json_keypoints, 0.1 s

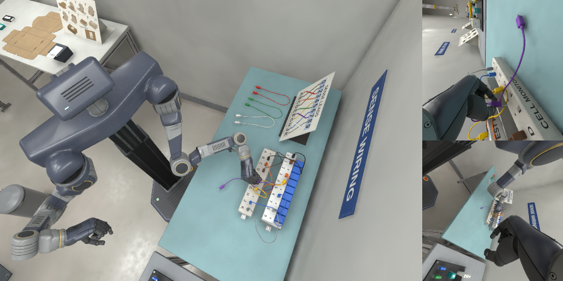R 281 -303 347, 56 10 -82, -18 98 0, 14, tips 15 26 124, 15 68 125, 6 43 74, -10 40 66, -22 39 59. L 503 310 83, 72 25 -64, -34 94 -2, 0, tips 5 -37 124, 17 -56 125, 6 -45 63, -10 -43 55, -22 -42 51. Base. Camera 664 17 1222, -39 23 -89, 69 71 -12
{"right": {"points": [213.4, -315.4, 445.8, 284.0, -320.2, 347.4, 277.9, -286.4, 347.4], "thumb": [15.1, 26.3, 124.3], "index": [15.5, 67.9, 125.3], "middle": [6.1, 43.3, 74.2], "ring": [-9.6, 40.5, 66.0], "little": [-21.6, 39.2, 59.5]}, "left": {"points": [416.4, 280.7, 159.9, 500.0, 319.8, 82.5, 506.8, 300.9, 82.9], "thumb": [4.6, -36.9, 123.6], "index": [16.7, -56.0, 125.3], "middle": [6.4, -44.9, 62.8], "ring": [-10.3, -43.3, 55.4], "little": [-22.3, -42.4, 50.8]}, "base": [0.0, 0.0, 0.000]}

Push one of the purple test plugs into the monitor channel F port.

{"right": {"points": [213.2, -315.2, 445.9, 283.8, -319.8, 347.5, 277.7, -286.3, 347.5], "thumb": [15.3, 25.9, 124.2], "index": [15.4, 67.6, 125.1], "middle": [6.1, 43.2, 74.2], "ring": [-9.7, 40.4, 65.7], "little": [-21.1, 39.3, 59.1]}, "left": {"points": [416.2, 283.4, 161.3, 500.2, 321.0, 83.6, 507.0, 302.0, 84.4], "thumb": [11.7, -50.1, 119.9], "index": [17.9, -45.6, 121.6], "ring": [-10.6, -42.7, 55.8], "little": [-21.9, -42.4, 51.0]}, "base": [0.2, 0.0, 0.000]}
